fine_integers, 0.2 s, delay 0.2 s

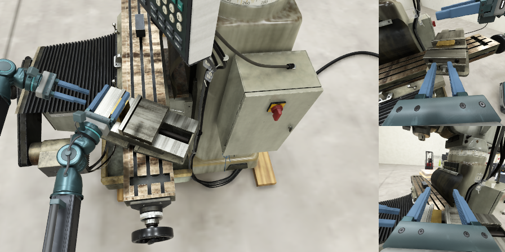R 872 433 192, 96 29 -1, 29 -96 0, 58. L 826 559 105, 50 -78 -38, -86 -51 -10, 28. Camera 584 -29 898, 41 27 -87, 61 -79 5
87153,43261,19167,-20800,-3075,-20494,5800,82591,55943,10476,19335,-11917,13797,2790

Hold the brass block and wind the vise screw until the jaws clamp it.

87220,43233,14778,-20661,-3048,-20626,5800,82583,55928,6050,19222,-11844,13919,2790
